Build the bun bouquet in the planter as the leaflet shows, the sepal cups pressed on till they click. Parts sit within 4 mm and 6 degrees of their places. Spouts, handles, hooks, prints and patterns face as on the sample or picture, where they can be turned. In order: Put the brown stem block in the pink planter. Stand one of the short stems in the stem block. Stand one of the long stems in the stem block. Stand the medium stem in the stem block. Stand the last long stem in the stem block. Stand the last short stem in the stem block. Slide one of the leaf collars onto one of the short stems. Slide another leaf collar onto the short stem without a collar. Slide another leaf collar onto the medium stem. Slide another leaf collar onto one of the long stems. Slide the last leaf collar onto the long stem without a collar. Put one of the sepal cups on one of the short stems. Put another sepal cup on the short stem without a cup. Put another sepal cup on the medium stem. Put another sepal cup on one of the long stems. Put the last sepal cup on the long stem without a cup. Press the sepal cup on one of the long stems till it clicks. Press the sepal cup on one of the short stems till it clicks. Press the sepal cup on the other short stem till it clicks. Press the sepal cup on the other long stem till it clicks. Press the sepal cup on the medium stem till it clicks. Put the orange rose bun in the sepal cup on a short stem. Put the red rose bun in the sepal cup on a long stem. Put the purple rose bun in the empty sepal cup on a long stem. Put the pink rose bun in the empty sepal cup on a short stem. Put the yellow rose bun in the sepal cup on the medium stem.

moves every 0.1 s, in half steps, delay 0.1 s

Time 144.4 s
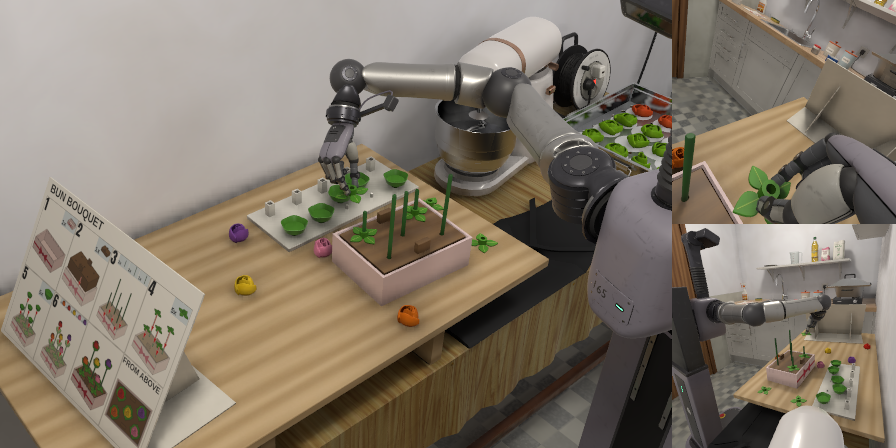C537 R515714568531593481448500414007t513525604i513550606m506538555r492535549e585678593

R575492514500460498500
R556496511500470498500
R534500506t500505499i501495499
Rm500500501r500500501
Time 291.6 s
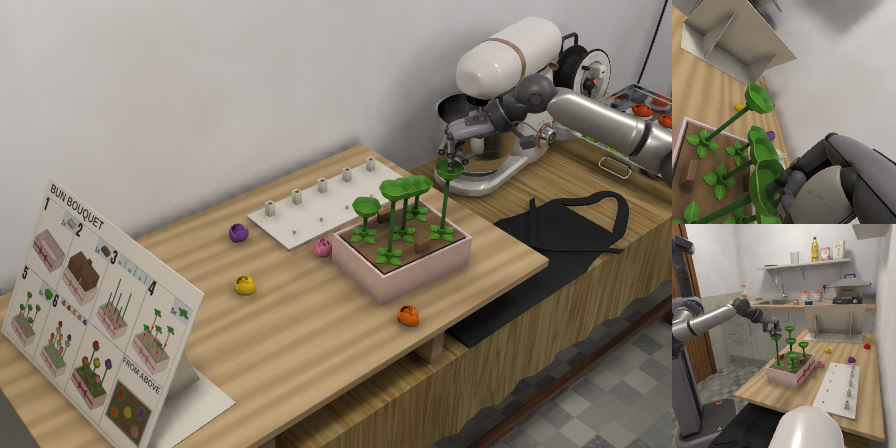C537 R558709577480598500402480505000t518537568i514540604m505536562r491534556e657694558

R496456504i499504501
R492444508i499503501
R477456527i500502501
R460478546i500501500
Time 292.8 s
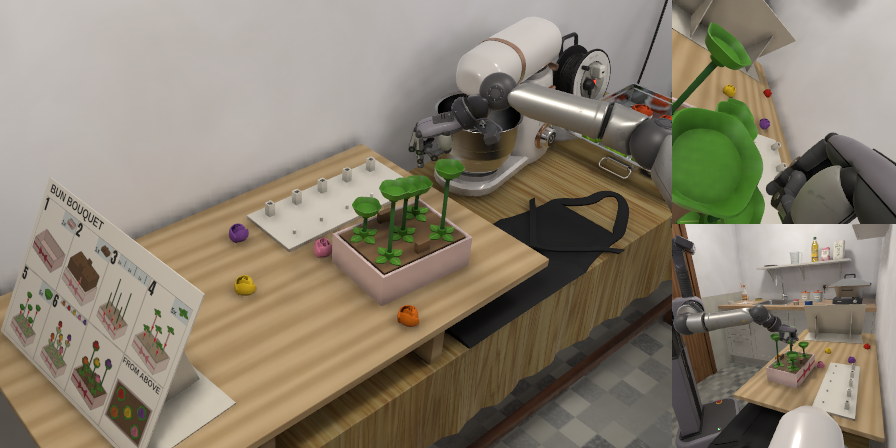C537 R546719593481598500402481505000t518537568i514541605m505536562r491534556e643684559

R500506498
hold
hold
hold
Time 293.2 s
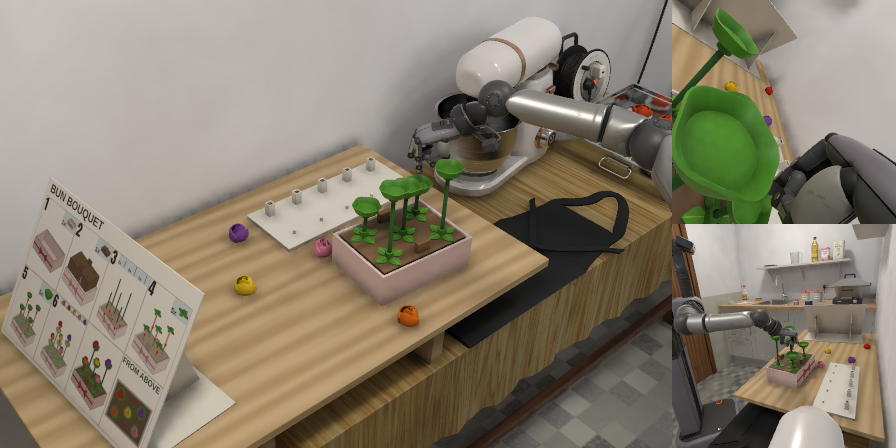C537 R546721593481598500402481505000t518537568i514541605m505536562r491534556e643684559

R500504496502500500500
R500510496
R500526496
R500536498
R502538498
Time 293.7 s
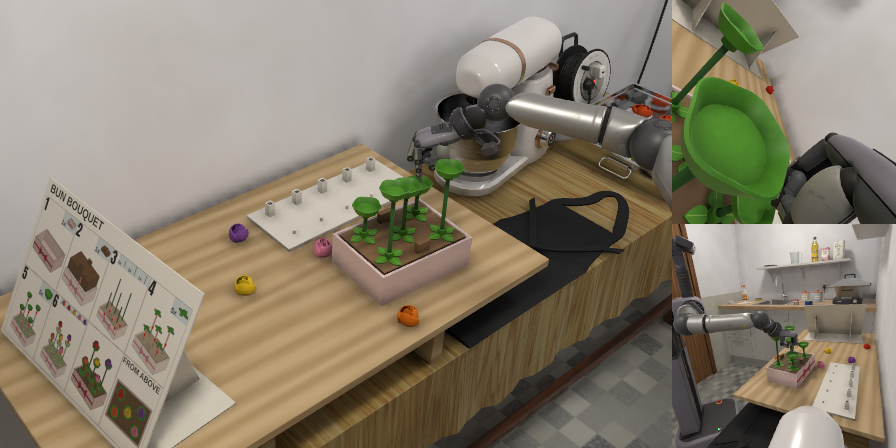C537 R546725593481598501402481505000t518537568i514541605m505536562r491534556e643685559

R500530498
R500524498
R500520496
R500520498
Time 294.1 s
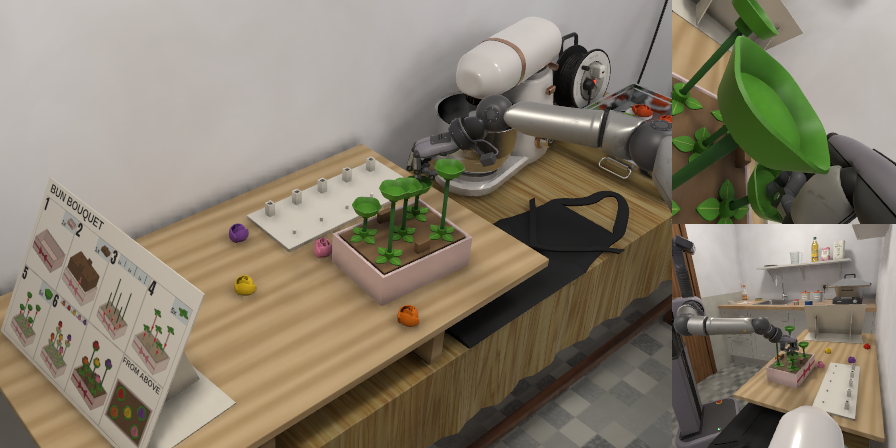C537 R546729593480598501402480505000t518537568i514540605m505536562r491534556e643685559

R502524498
R502528500
R502530500500500496500
hold
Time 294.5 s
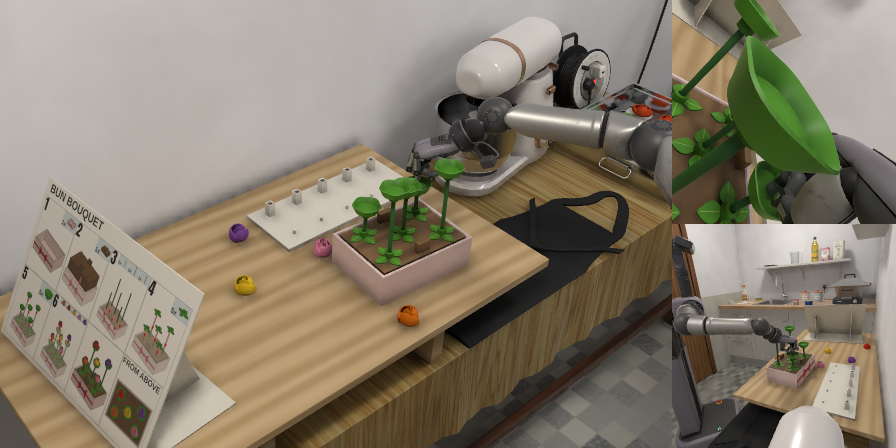C537 R546729592479598501402479505000t518537568i514541605m505536562r491534556e643685559

hold
hold
R502534502i500498499
R502538502
hold
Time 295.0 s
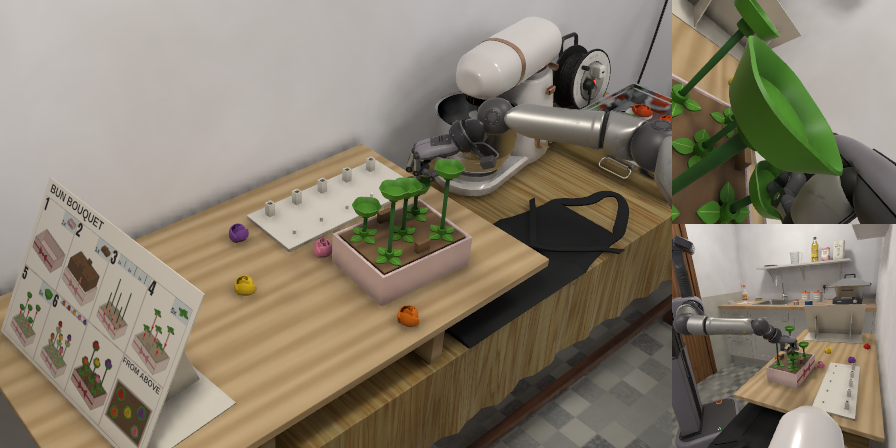C537 R546729592478598501403478505000t518537568i514540604m505536562r491534556e643685559

R504536502i500498500
hold
Ri500501500
hold
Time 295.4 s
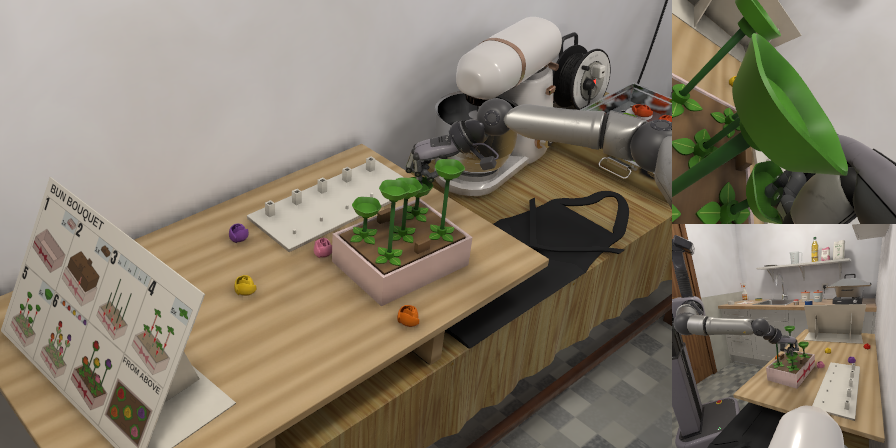C537 R546729592478598501403478505000t518536568i515537603m505536562r491534556e643685559

hold
Rt500501500
R504530502i499503501
R504518502
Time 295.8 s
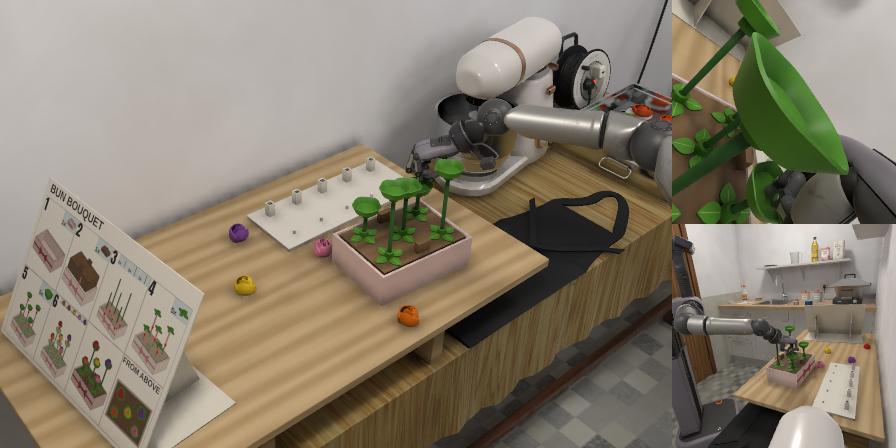C537 R546729592479598501402479505000t518536568i515536603m505536562r491534556e643685559

R504502502i499504501
R502488502
R498470500
R490452492i499503501
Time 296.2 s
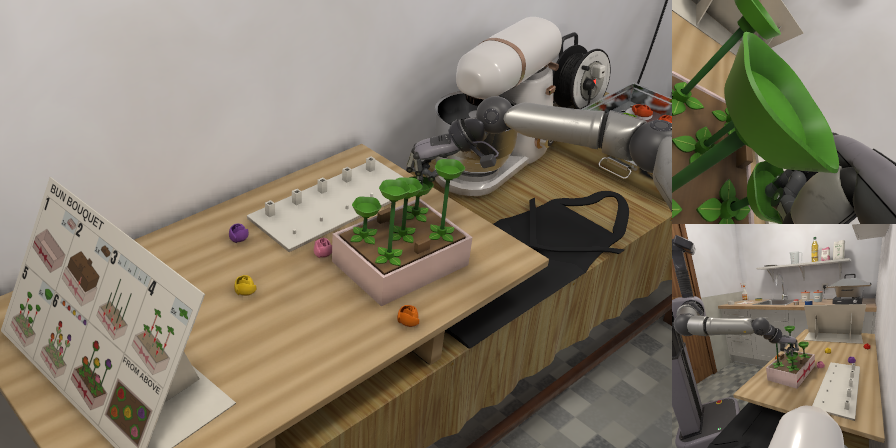C537 R546728593481598501402481505000t518537568i515538604m505536562r491534556e643685559

R473438475502504500500i500502501
R446438453502506500500
R419448436500508500500
R398464421500510500500
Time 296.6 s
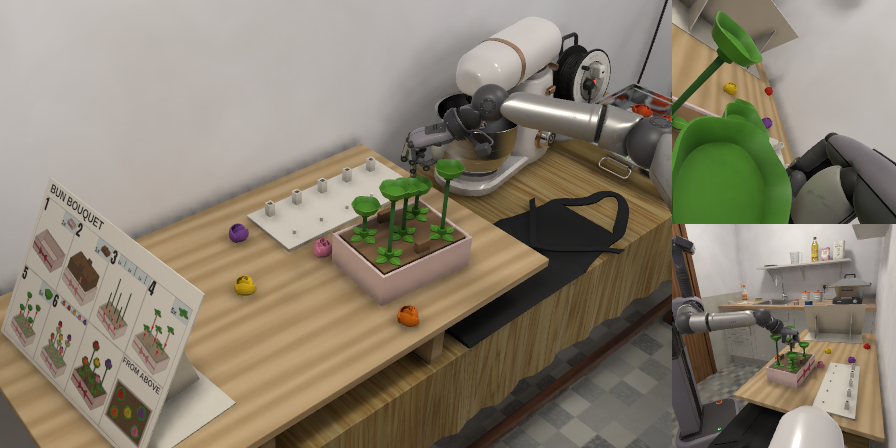C537 R539719588481598502402481507000t518537568i515540605m505536562r491534556e639682559

R394486417500510500500
R402512421500510500500
R421534436500510500500
R448552455
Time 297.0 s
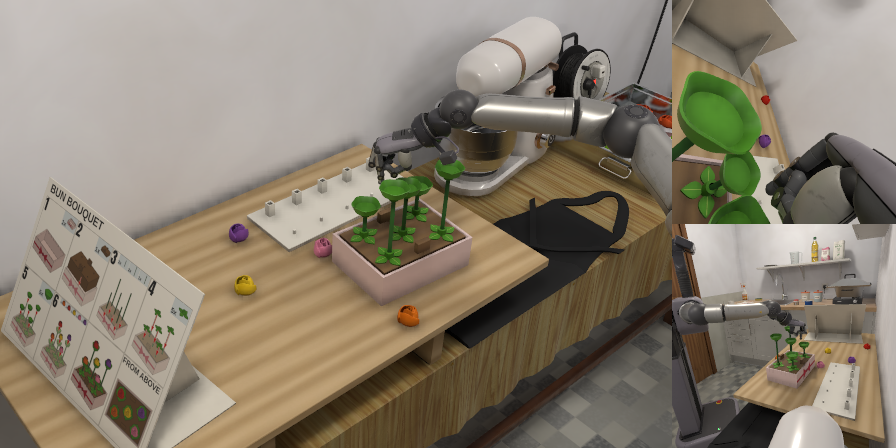C537 R524719576482598503403482513000t518537568i515540605m505536562r491534556e627676557

R473558475
R490550490500502502500
R498538496
R500528498
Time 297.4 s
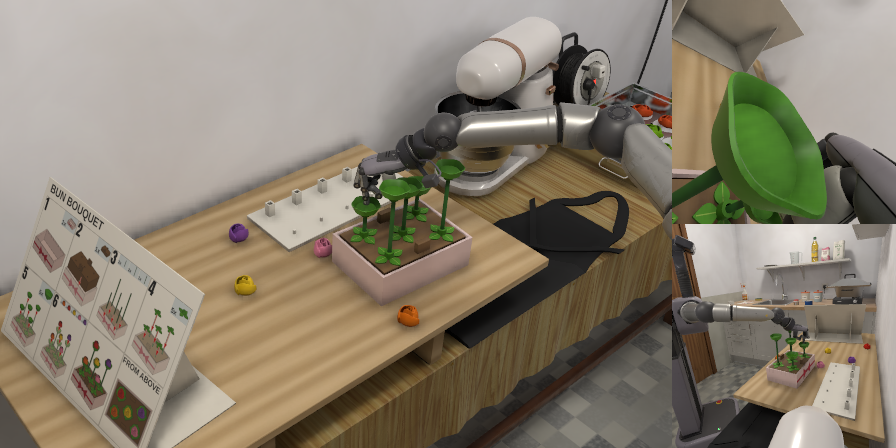C537 R520727573481598503403481515000t518537568i515540605m505536562r491534556e623676556

R502526498
R502524498e498516502
R502530498e498512500
R502534502i499501500e496512500
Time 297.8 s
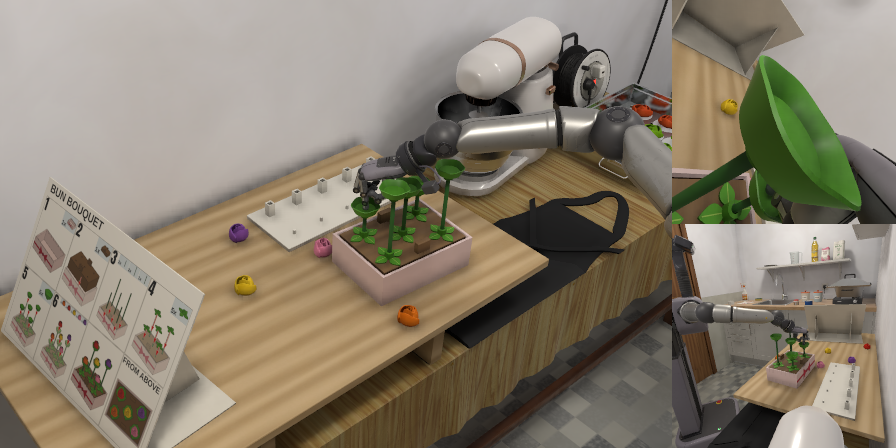C537 R520729572479598503403479515000t518537568i515540605m505536562r491534556e623678556

R502538504
hold
Ri500501500
Ri500501500
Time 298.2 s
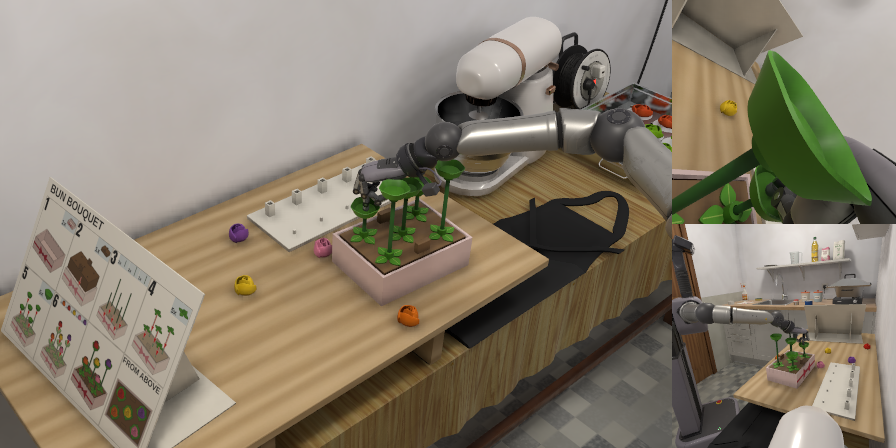C537 R519729572478598503404478515000t518537568i515538604m505536562r491534556e622678556

Ri500501500
Ri499503501
Ri499504501
R504526504
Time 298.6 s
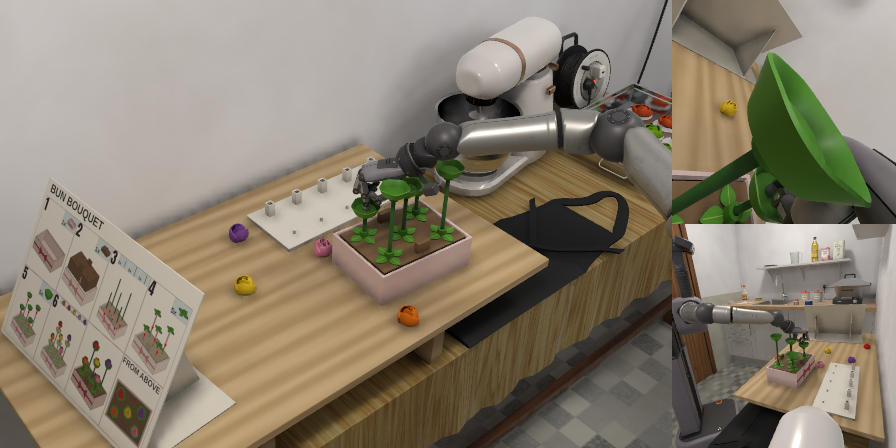C537 R519729572478598503404478515000t518537568i515539604m505536562r491534556e622678556

R504514504i499502501
R504498504
R502482502i499502501
R500454500i499503501
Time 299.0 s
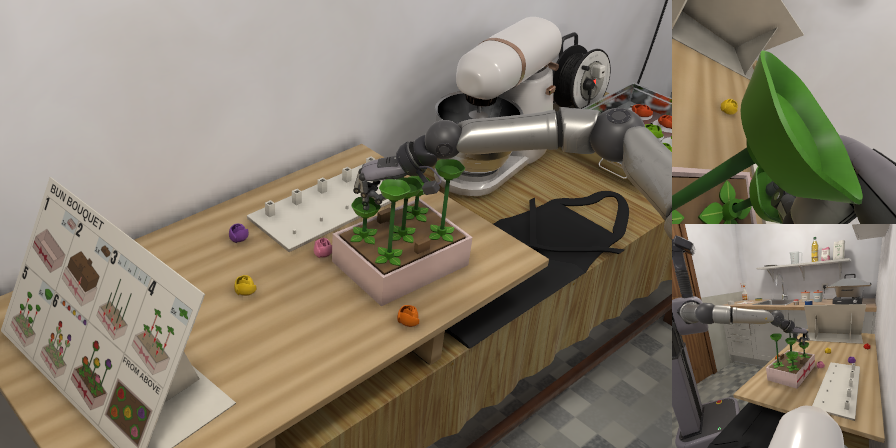C537 R520729573480598503403480515000t518537568i514540605m505536562r491534556e623678556

R502420496
R507388488i500501500
R515370481i500499500
R523372469i500498500
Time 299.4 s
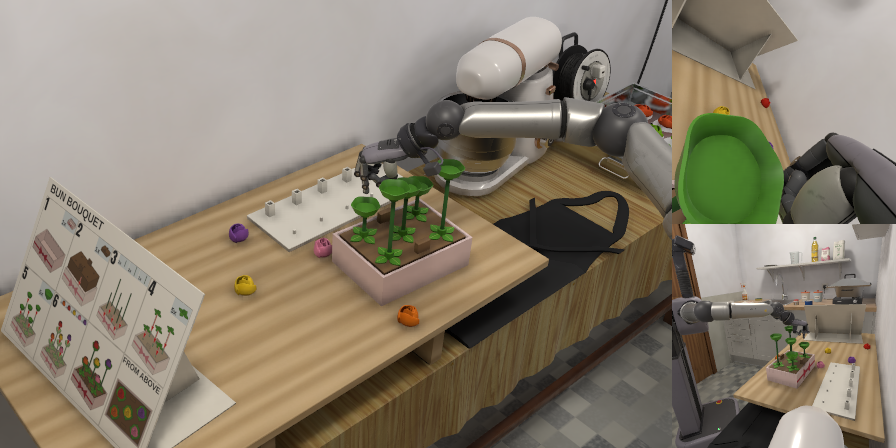C537 R520714572481598503403481515000t518537568i514541605m505536562r491534556e625674556

R536386454
R547422440
R555464431
R549506438
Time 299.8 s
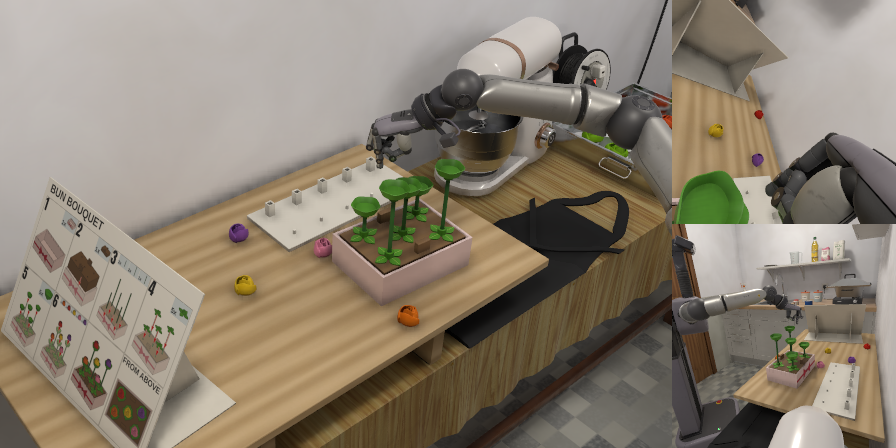C537 R527700564481598503403481515000t518537568i515539604m505536562r491534556e632673557

R536538454
R521550471
R511546484
R504536492
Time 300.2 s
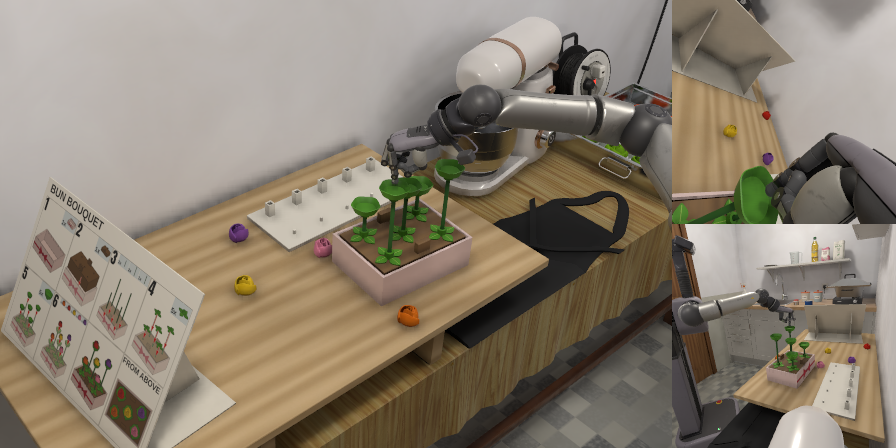C537 R532706558481598503403481515000t518537568i515539604m505536562r491534556e637678559

R502528496
R500526498
R500526498
R500532500
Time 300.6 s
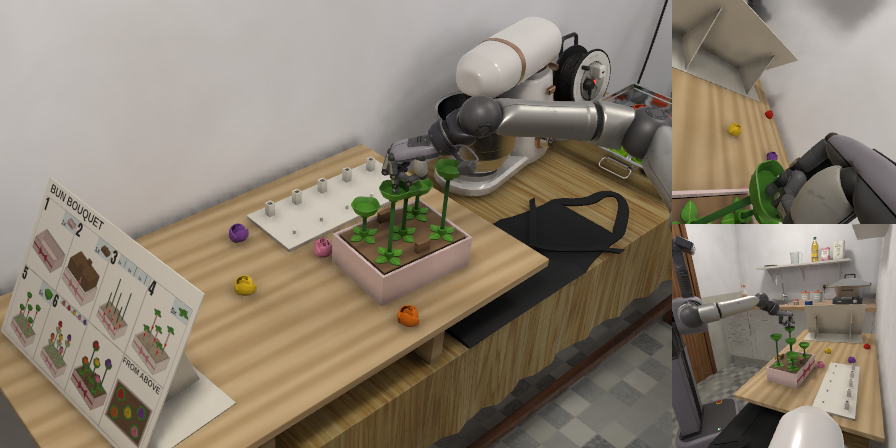C537 R532709557480598503403479515000t518537568i515538604m505536562r491534556e637678559

R500536502
Ri500502501
R498536504
Ri500503501
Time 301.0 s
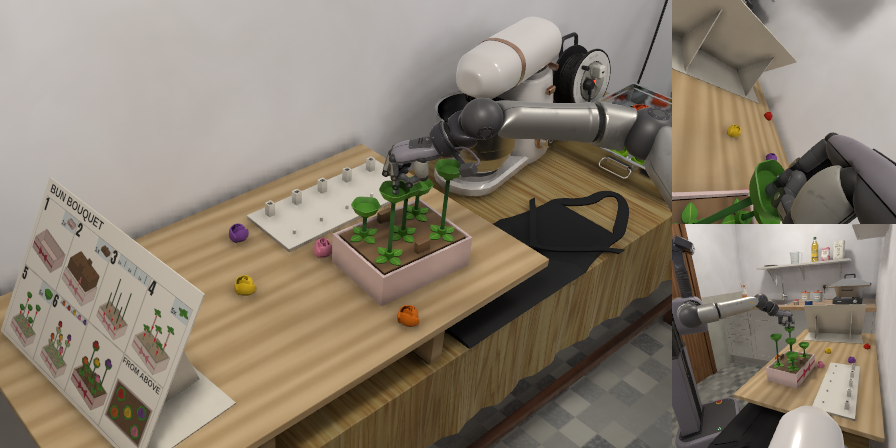C537 R532709557478598503404478515000t518537568i515539604m505536562r491534556e637679559

hold
Ri499502501
Ri499503501
R500532504
R500522504i500501500
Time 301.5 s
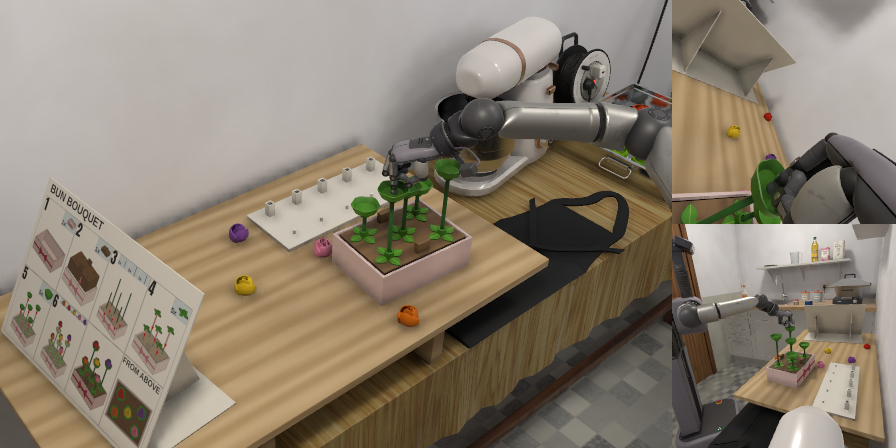C537 R532709557478598503404478515000t518537568i514542605m505536562r491534556e637679559

R498506504
R498492504i500499500
R498476504i500498499
R502458508502504496500
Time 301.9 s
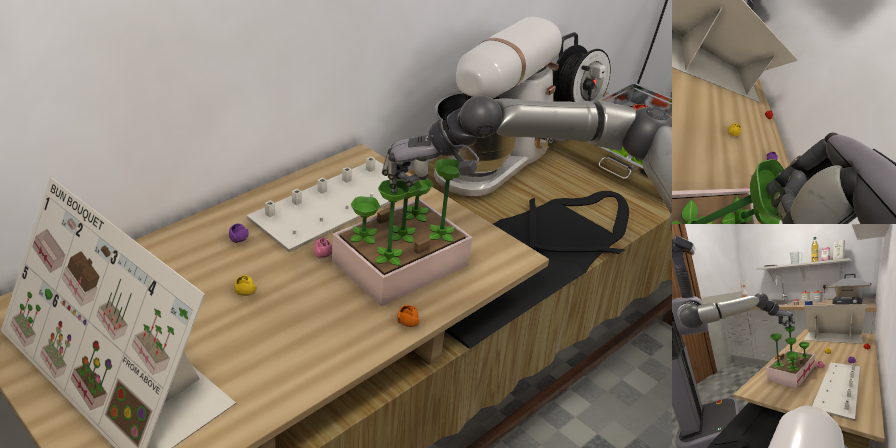C537 R532709558481598503403481515000t518537568i514541605m505536562r491534556e637678559

R509446518502508498500i500499500
R524462545500514500500i500498500
R535490572500520500500i500499500
R538530586500524500500i500501500
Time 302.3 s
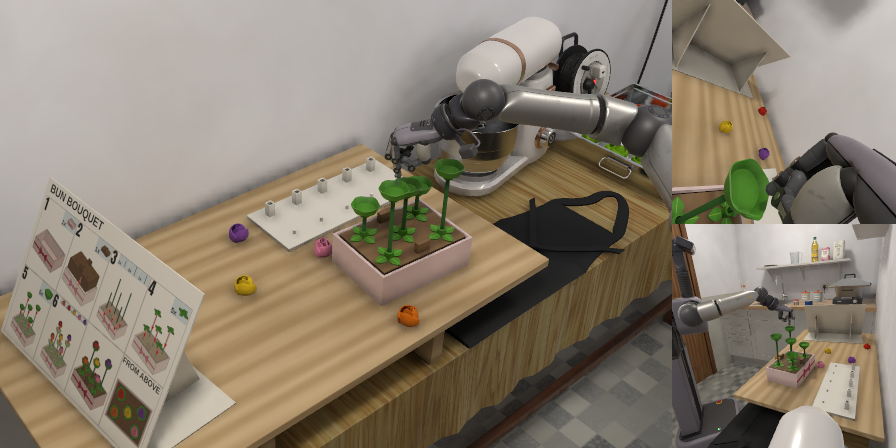C537 R534702564481598504404481521000t518537568i515539604m505536562r491534556e638678559

R536560580500526500500i500501500
R525578555500522500500
R515578529502518500500
R508564510
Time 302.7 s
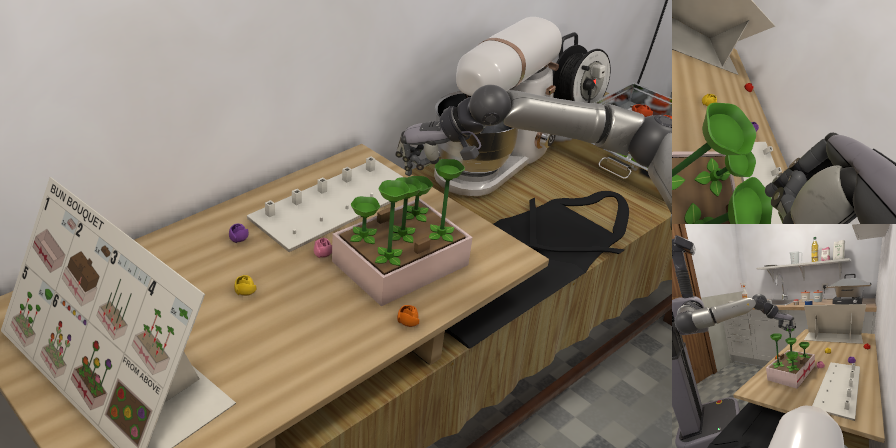C537 R539713575482598506407481533000t518537568i515538604m505536562r491534556e643684559

R502546502
R502532500500502500500i500501501
R500526498
R500524498
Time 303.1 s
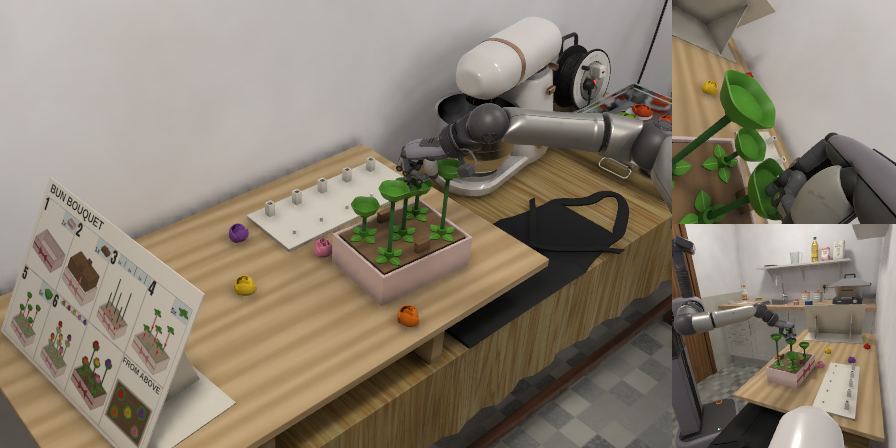C537 R539719575482598507408480535000t518537568i515538604m505536562r491534556e643685559

R502528498i499502501
R500534500i499503501
R500536502i499504501
hold
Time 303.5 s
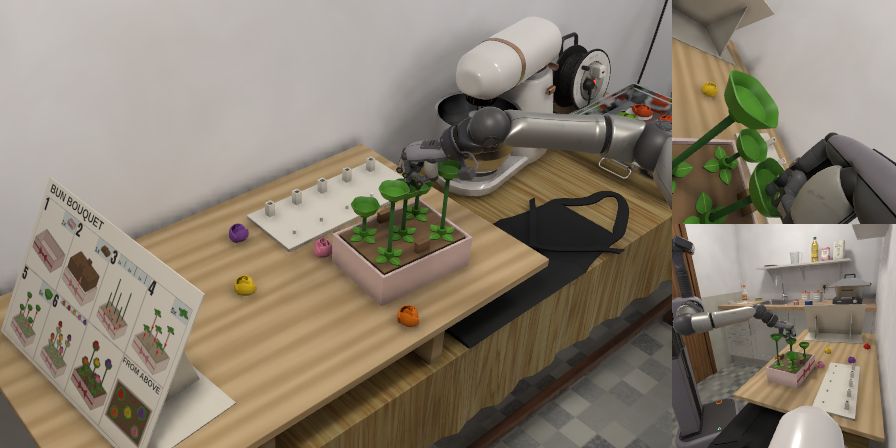C537 R539719575480598507409479535000t518537568i515539604m505536562r491534556e643685559

Ri500502501
Ri500501501
Ri500502501
Ri499502501
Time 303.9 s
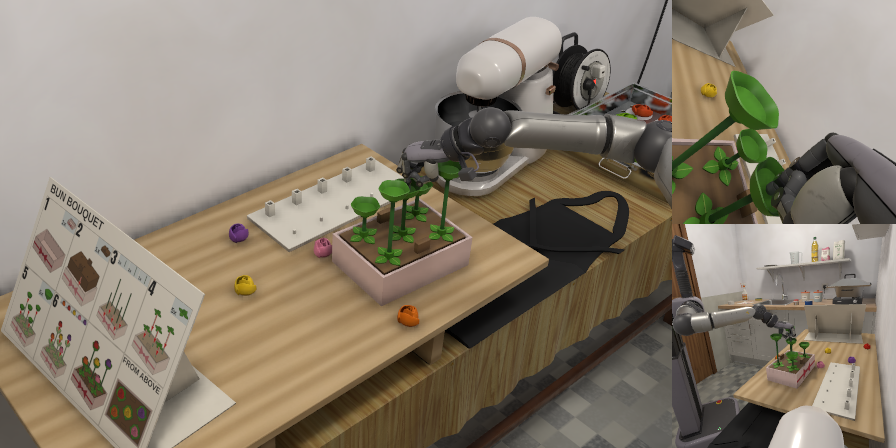C537 R539719575479598508409478535000t518537568i515540605m505536562r491534556e643685559

hold
R500526504
R500512504
R500500504i499502501
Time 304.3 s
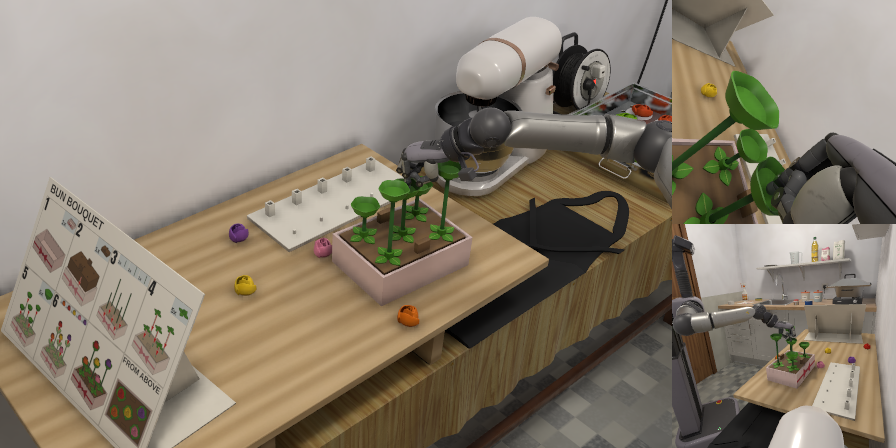C537 R539719575480598507409479535000t518537568i514541605m505536562r491534556e643685559

R500490502
R500472500i499502500
R500450498
R500428496i500499500
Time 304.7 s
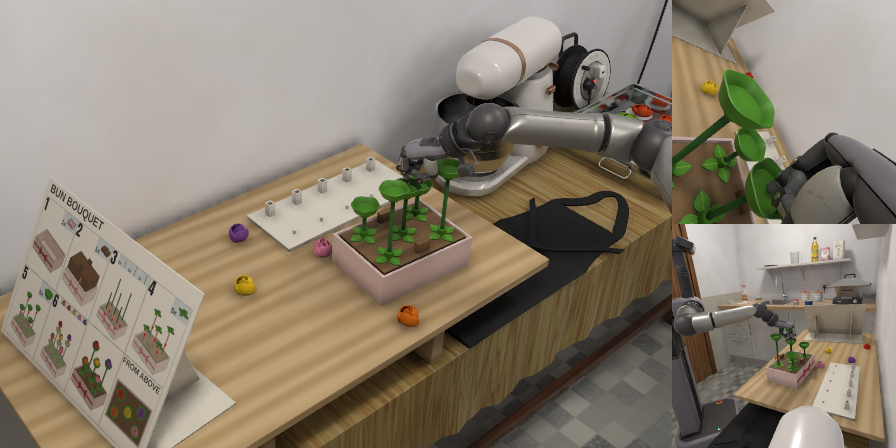C537 R539716575482598507408481535000t518537568i514542605m505536562r491534556e643685559

R500414496i500497499
R500420498
R500434498i500499500
R500458498i500499500
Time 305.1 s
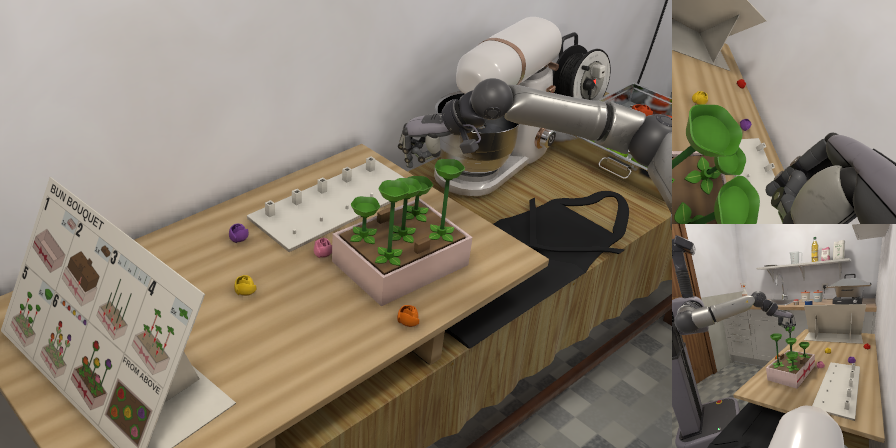C537 R539704575482598507408481535000t518537568i515539604m505536562r491534556e641682559

R500476498i500501500
hold
hold
hold
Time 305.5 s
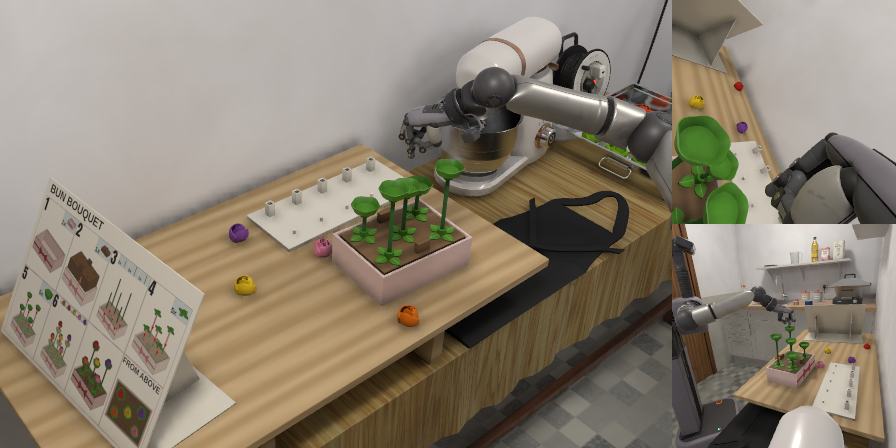C537 R539701575482598507408481535000t518537568i515538604m505536562r491534556e641681559

Ri500501500
Rt500501502i499504501m500500501
Rt499498517i499517504m500502511
Rt497482533i501534504m499512529
Rt496462533i504542501m500538539
Rt497458519i504533498m501546529
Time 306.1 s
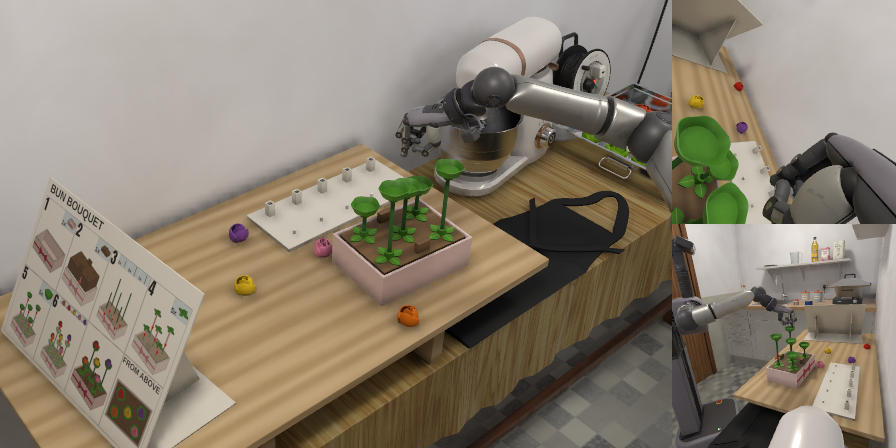C537 R539701575482598507408481535023t515522599i515566609m504548592r491534556e641681559

Rt498469505i505523496m501536513
Rt499484499m501522502
Ri502507498
hold
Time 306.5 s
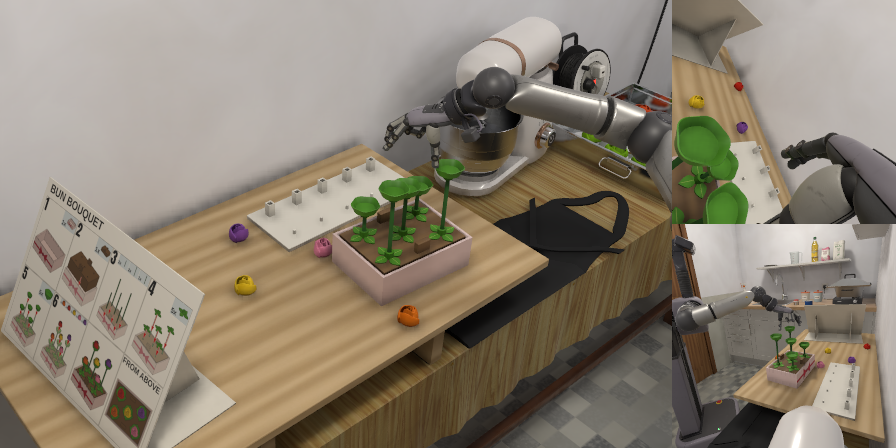C537 R539701575482598507408481535081t513491604i520588605m505588606r491534556e641681559

Rt500501500i500499500m500500499
R508496490500498500500t500508501i500490501m500490500
R519492481500496498500t500508501i500494501
R538484458500492496500t500507500i500495500m500495500
R557480433498488494500t500503500i500499500
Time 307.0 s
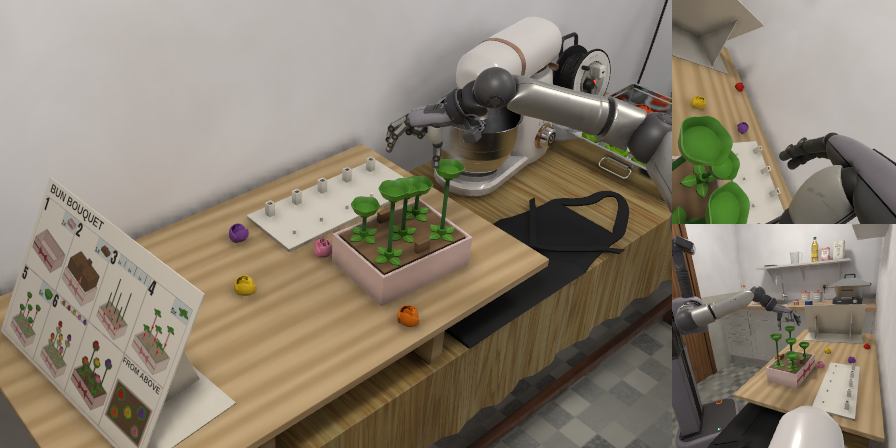C537 R541701574483598507408481534071t513497604i520581606m505580605r491534556e643683559

R565484405498484494500t500507501i500496500m500497500r500500498e538536500
R560494385498482492500t500501500i500498500m500498500r500499500
R538514376498480490500
R512538374498480490500r500500501
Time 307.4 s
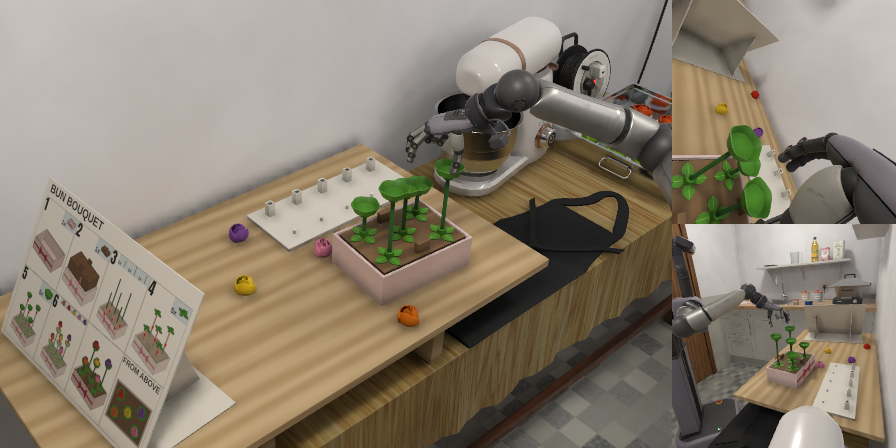C537 R550699559485599505405485526064t513502605i520578605m505578605r491534555e648687559

R485564383498480490500
R467586396498480490500
R458604414496480490500
R457618432496480490500
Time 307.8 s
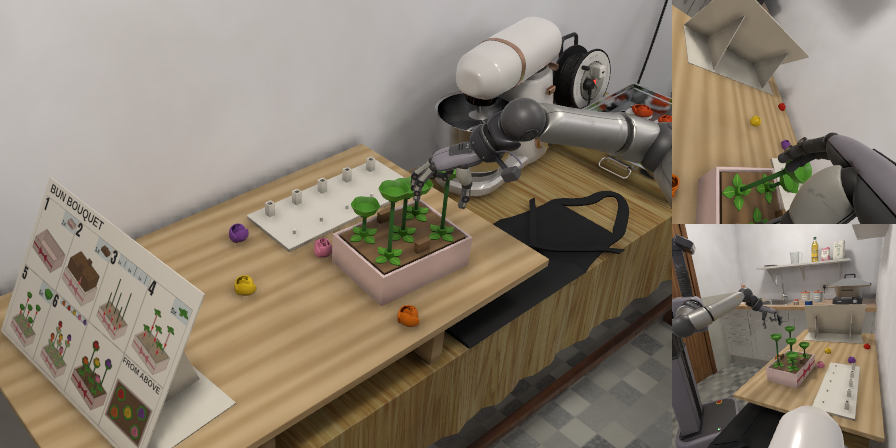C537 R548709541491599503402490515066t513500604i520578605m505578605r491534556e644684559

R460626448496480492500e454478498
R468634460498480492500e450484496
R475636471498480492500e448490494
R481634479498480492500e450496494
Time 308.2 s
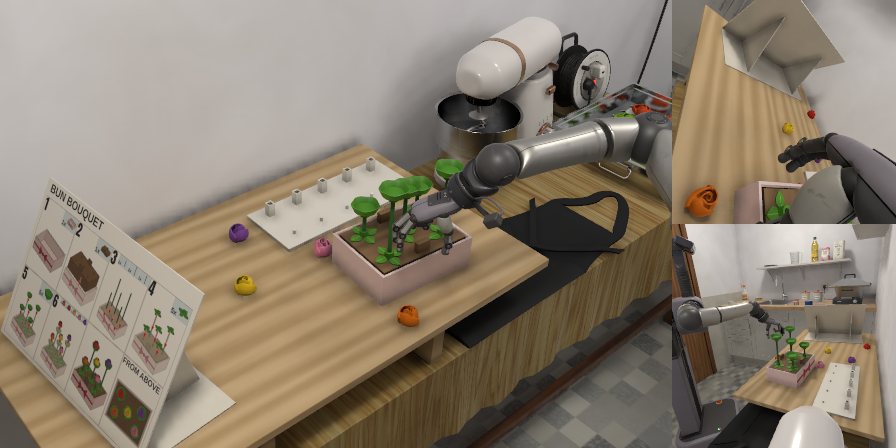C537 R542729533496600501400496505066t513500604i520578605m505578605r491534556e636680559

R489616485498482494500
R494592492498486494500
R498558496
R500530498500496498500
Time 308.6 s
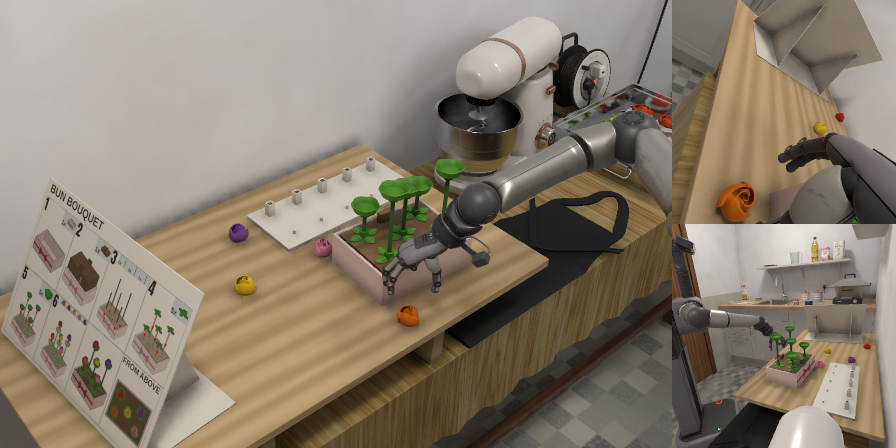C537 R540747531500600500400500495066t513500604i520578605m505578605r491534556e630680558

hold
hold
hold
R500500498t500502500m500499500
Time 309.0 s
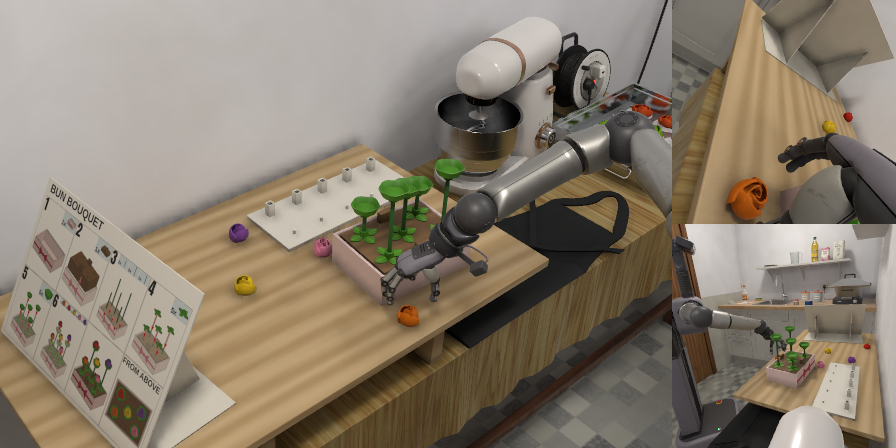C537 R540750531500600500400500494066t513500604i520578605m505578605r491534556e629680558

R500510498t500506500i500496500m500495500
R500522496
R498534496t500506500i500496500m500495500
R498540496t500505500i500496500m500495500
R498538498t500505500i500496500m500495500
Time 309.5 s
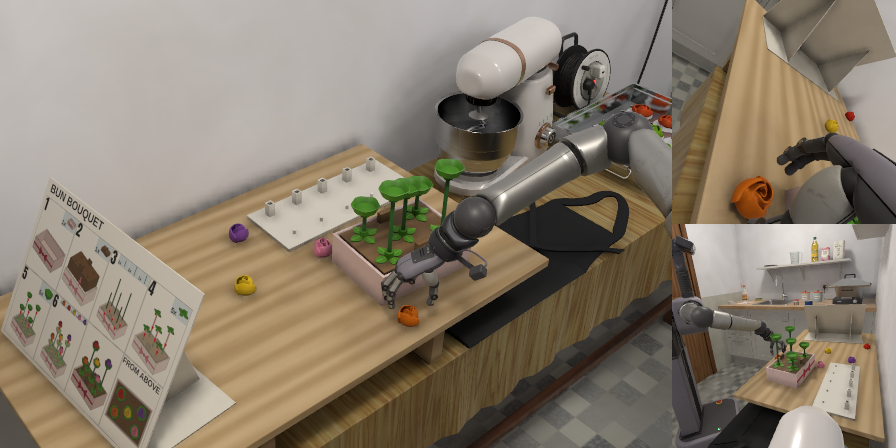C537 R540754531500600500400500494054t513507604i520574605m505573605r491534556e627680557

R500532498t500505500i500496500m500495500
R500520498t499505500i500495500m500495500
Ri500495500m500495500
Rt500504500i500495500m500495500
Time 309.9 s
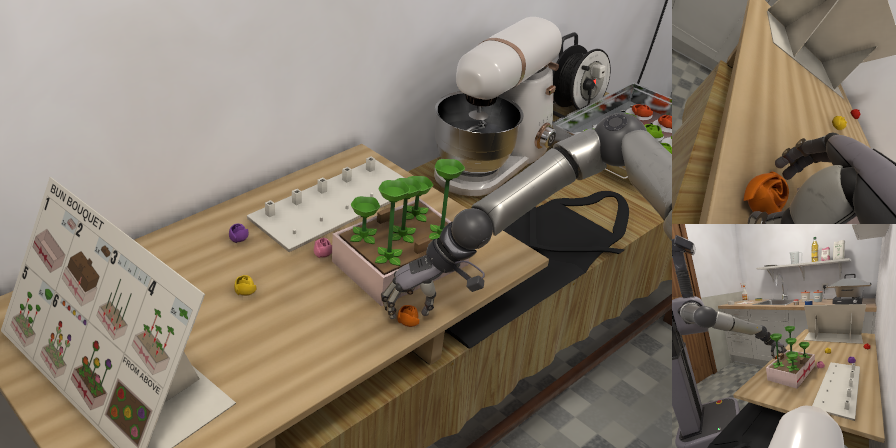C537 R540759531500600500400500494043t513512604i520568605m505567605r491534556e625681557

Rt500499500i500495500m501500500
Ri500495500m500501500
Rt500502500i500499500m500498500
Rt501508499i500499499m500496499r500500498
